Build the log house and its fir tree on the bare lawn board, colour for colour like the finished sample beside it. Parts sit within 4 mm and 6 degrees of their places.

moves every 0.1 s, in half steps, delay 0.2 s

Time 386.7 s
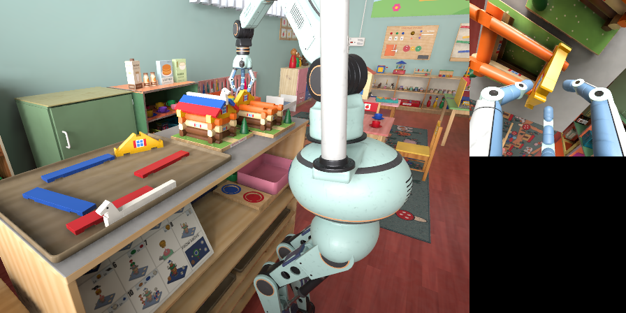C523 R512547566500600500417500556055t500464647i530518647m470518647e543453491

R429466434500506500500
R424480430500508500500
R421492428497508501500
R421498428497508501500
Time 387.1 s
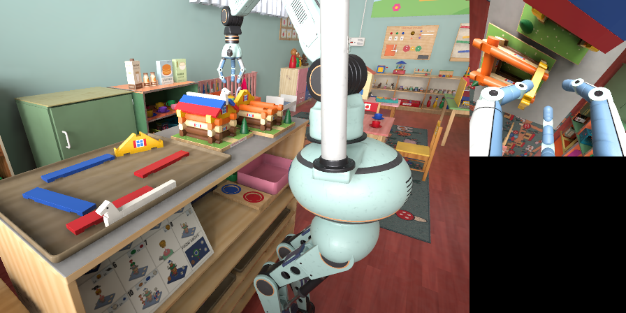C523 R494539550501600501420500560053t500465646i530517647m470518647e540448481

R424502430500508500500
R424502427500508500500
R423502429499508502500
R421502428499510502500
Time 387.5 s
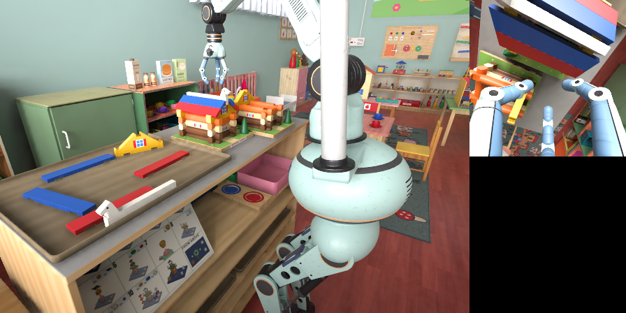C523 R480539536501600501423500564053t500465646i530517647m470518647e535447475

R423502429499510502500
R423502429499508502500
R423504429499508502500
R421504428498508499500
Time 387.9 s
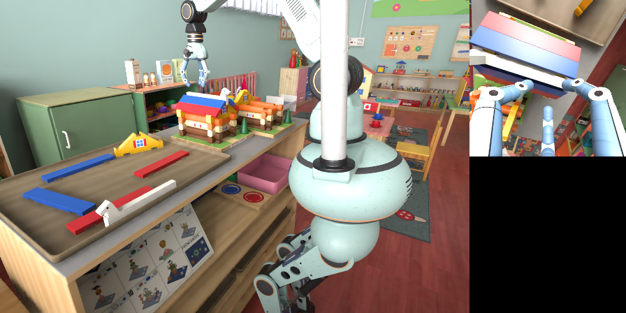C523 R462539520500600501428499569053t500465646i530517647m470518647e528448470

R423502429500508500500
R423504429499508502500
R423504429499508502500
R423508429499508502500
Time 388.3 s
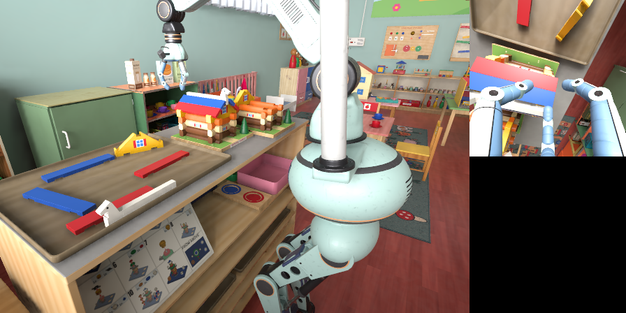C523 R443540502500600501433500574053t500465646i530517647m470518647e519453466

R423518429499508502500
R425530432499508502500
R431548438499508502500
R439564444499508502500
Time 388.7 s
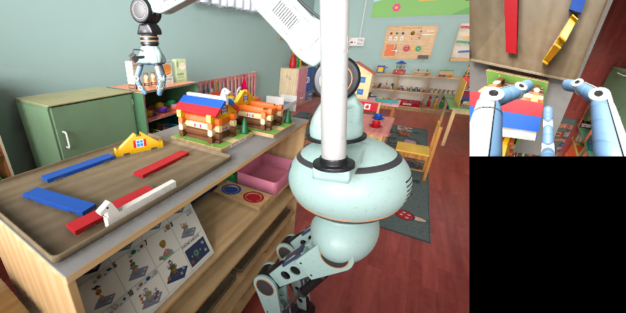C523 R428544488500600501437499578053t500465646i530517647m470518647e509461462

R452578458
R466588470500502500500
R480584482
R491568491
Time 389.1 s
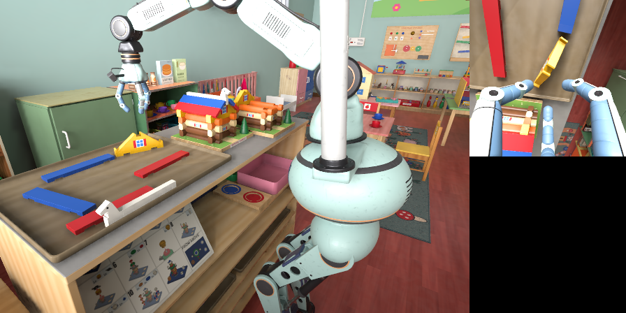C523 R417561478500600501441500580053t500465646i530517647m470518647e498473459

R499548497
R500528500
R499514502
R500506500
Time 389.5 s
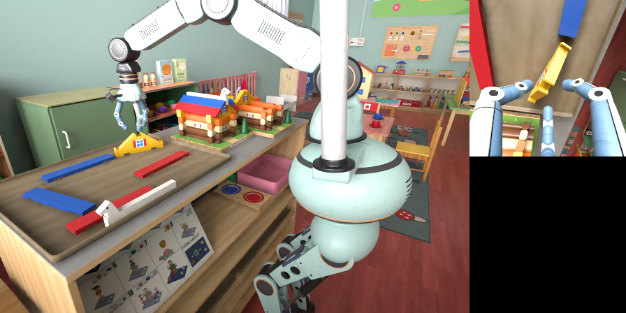C523 R416572477500600501441500580053t500465646i530517647m470518647e495478459

R500504500
hold
hold
hold
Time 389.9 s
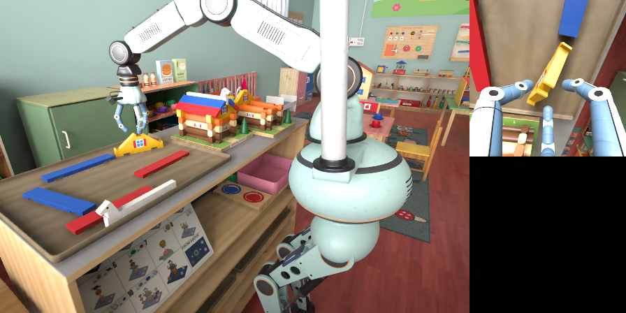C523 R416573477500600501441500580053t500465646i530517647m470518647e495478459

R502514501
R502528501501502503500
R500532500
R500528500
R500526500
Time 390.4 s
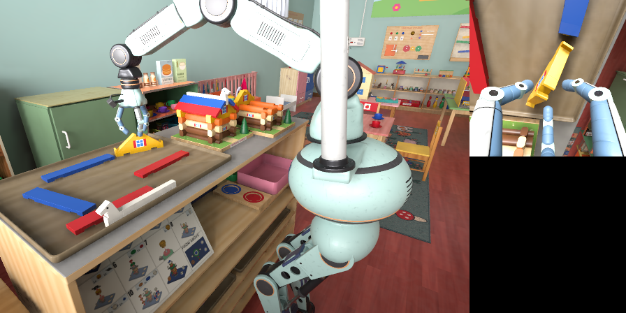C523 R416577477499600501441499581053t500465646i530517647m470518647e494479459

R499520502
R500510500
hold
hold
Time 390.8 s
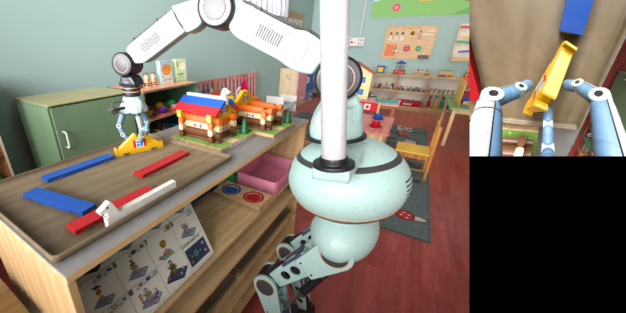C523 R416582477499600501441499581053t500465646i530517647m470518647e493481460

R500500500
Rt500509500i491495500m508495500
Rt500518500i490494500m510494500
Rt500516500
hold
